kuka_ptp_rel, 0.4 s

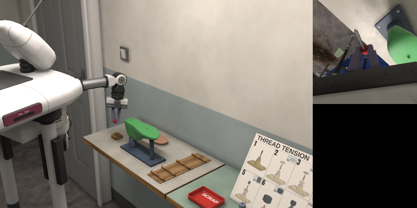R joints -56 101 91 85 73 101 -73, 751 134 163, -22 1 -98, 67 -72 -16, 16. Torso joints 666. Base. Camera -613 -1112 991, 75 54 -37, 58 -82 -1

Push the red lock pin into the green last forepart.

PTP_REL {A1 5.42, A2 3.78, A3 2.28, A4 -2.17, A5 -8.63, A6 3.63, A7 12.07}
GRIP(0.0)
SET_torso({t1 0.9})
